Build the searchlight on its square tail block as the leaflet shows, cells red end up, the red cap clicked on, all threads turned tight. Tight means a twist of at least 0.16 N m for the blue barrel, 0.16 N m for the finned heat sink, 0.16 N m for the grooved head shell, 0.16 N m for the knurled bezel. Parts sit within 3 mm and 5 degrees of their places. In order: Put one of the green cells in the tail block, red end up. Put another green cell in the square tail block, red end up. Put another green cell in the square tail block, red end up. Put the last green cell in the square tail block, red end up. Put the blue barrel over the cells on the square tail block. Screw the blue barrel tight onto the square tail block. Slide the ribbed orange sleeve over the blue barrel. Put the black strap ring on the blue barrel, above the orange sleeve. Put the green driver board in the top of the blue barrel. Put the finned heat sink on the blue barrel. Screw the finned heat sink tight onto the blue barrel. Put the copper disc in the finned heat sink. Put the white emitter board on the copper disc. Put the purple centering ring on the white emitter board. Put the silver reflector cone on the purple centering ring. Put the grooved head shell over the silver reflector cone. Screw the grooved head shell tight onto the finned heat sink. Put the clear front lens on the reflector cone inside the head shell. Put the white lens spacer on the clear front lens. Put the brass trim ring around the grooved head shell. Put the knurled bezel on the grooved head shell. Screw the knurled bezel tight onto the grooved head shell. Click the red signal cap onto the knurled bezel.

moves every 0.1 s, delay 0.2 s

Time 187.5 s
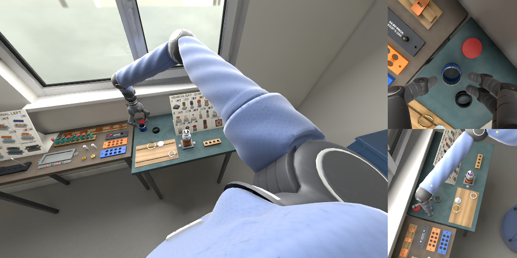C547 R401675430501600500557500582061t500457669i515541670m485541670e492537392 E465546

hold
R499508499
R498518498
R498526498
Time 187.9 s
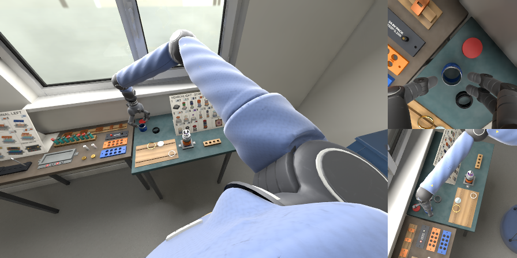C547 R401675430500600500557500582061t500457669i515541670m485541670e492537393 E465546

R498525499
R500521499
R500513499
R500505498
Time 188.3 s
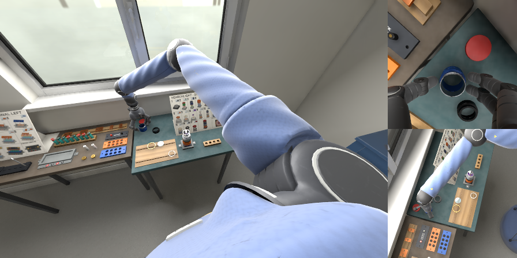C547 R401686429501600500557500582061t500457669i515541670m485541670e489544392 E465546

R500501498
hold
Rt500502497i500496494m500496494
Rt500505492i500495492m500495492
Ri500496493m500496493
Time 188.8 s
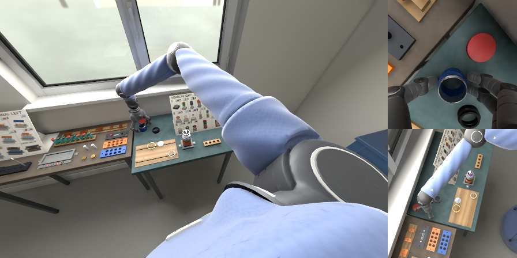C547 R400689430500600500557500582061t500457669i515541670m485541670e489547392 E465546

Ri500496495m500496495
Rt500499504i500501500m500501500
Rt500501506i500499501m500498501
Rt500506503i500497500m500496500
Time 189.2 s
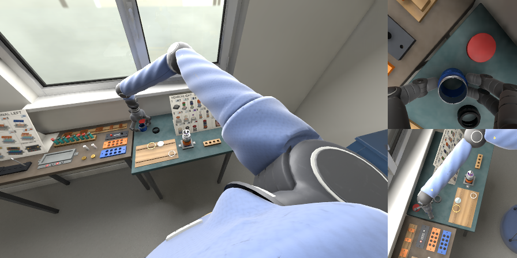C547 R400689430500600500557500582052t500461661i515535661m485535662e489547392 E465546

Rt500509499i500493498m500493498
hold
Rt500509495i500493496m500492496
hold
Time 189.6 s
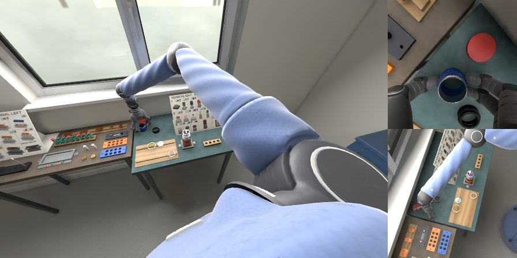C547 R400689430500600500557500582050t500462666i515534662m485535662e489547392 E465546

hold
Rt500509496m500494497
R501496498
R503486497500499500500
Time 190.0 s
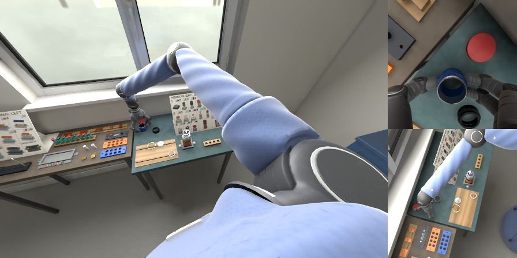C547 R401689430500600500557500582049t500462665i515533660m485533661e489547392 E465546

R509474496500498500500
R522464490500496500500
R536460484500494500500
R547463480500493500500
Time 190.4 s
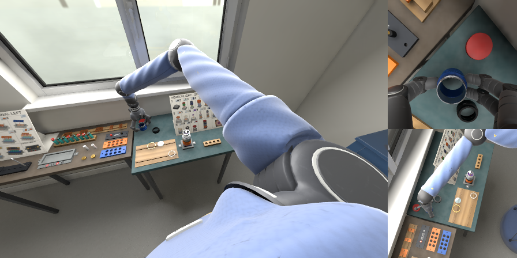C547 R402684429500600500556500583049t500462664i515533660m485533660e492543393 E465546

R552468477499492499500
R554473476499491499500
R555476476499491499500
R557479475499491499500
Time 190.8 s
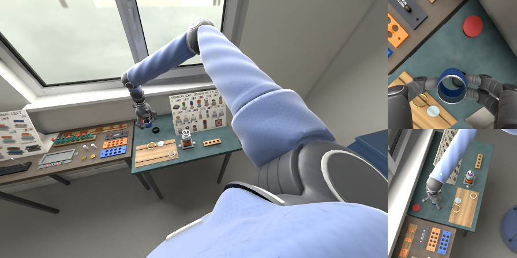C547 R419669421499600501548499588049t500462664i515533660m485533660e512528398 E465546

R558480474499491499500e553480501
R558481474499491499500e552481498
R558482474499491499500
R558484475499491499500
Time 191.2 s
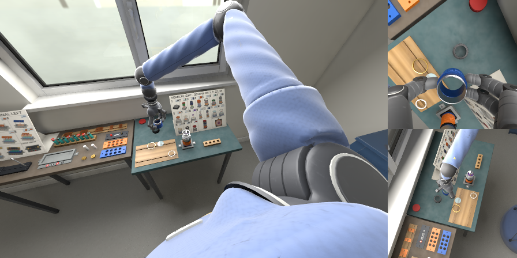C547 R442660411499600501536499593049t500462664i515533660m485533660e536518400 E465546

R558485475499490498500
R559487474499490498500
R557489474499491499500
R550493477499492499500e555512493
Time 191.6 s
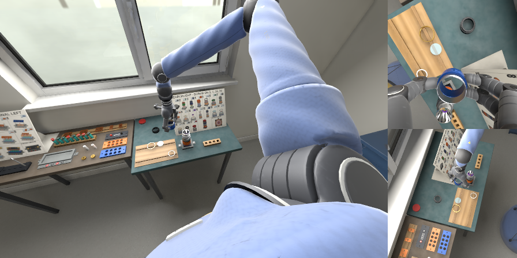C547 R466653401499600501523499597049t500462664i515533660m485533660e560511398 E465546

R540497482499493499500e548526496
R523503490e529528500
R508506496e511521502
R499505499e500512503
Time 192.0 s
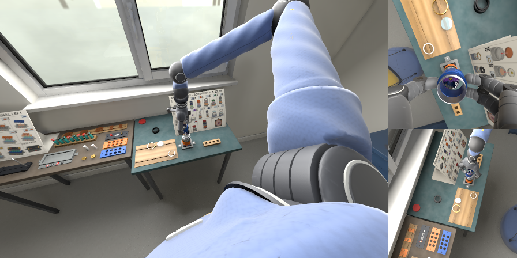C546 R486651392499600501511499599049t500462664i515533660m485533660e583516395 E465546

hold
R500499498500500499500i500495499m500495499
hold
hold
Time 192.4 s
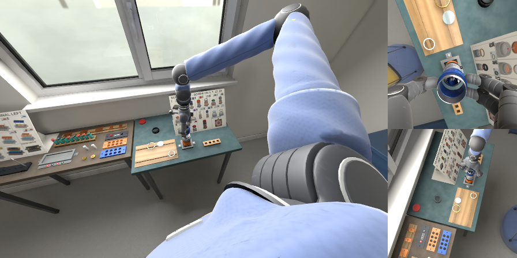C547 R489653391500600500510500599049t500462664i515533660m485533660e586521395 E465546

hold
R499505499499500502500
R499511499499500503500
R499518499
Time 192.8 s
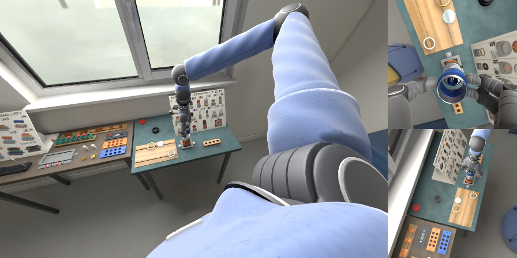C547 R489653391500600500510500599049t500462664i515533660m485534660e585521395 E465546

R499520499e501520504
R499517498e503523504
R500510499e506520502
R500503499
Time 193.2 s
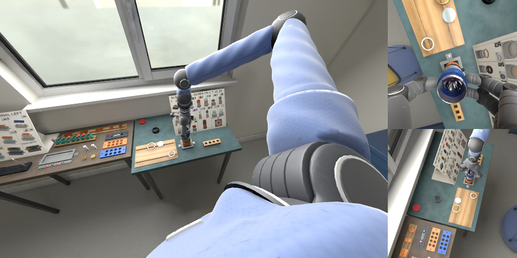C547 R488660391498600499510501599049t500462664i515533660m485534660e586526396 E465546

hold
hold
R499499499500513500500
R499499499500528500500
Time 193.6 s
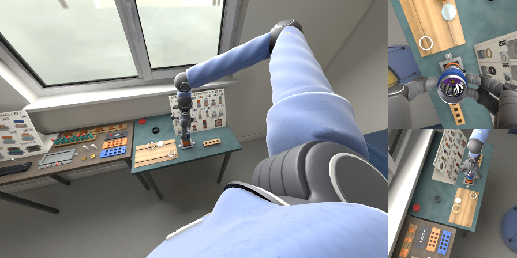C547 R488663391498600499510501599049t500463663i515534660m485534661e587531397 E465546

R499499499501540500500e503506500
R500500499501546500500
R499499499501549500500e502504500
R500499499500549500500
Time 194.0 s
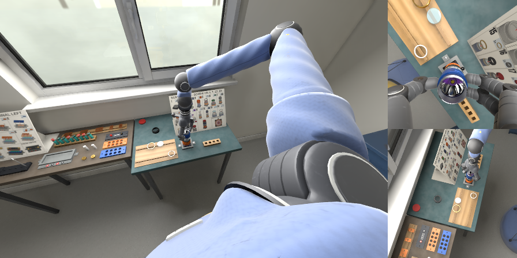C547 R488663391497600500543501590049t500463663i515534660m485534661e588532397 E465546

R499499499500549500500
R500500499500549500500e499505501
R500500499500549500500
R499499499500549500500
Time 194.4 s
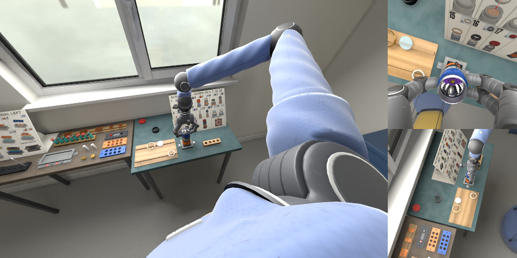C547 R488662391498600501592502540049t500463663i515534660m485534661e588534397 E465546

R499500498500549500500e497506502
R500500499500549499500
R499500499500549499500
R500500498500549500500e498506500
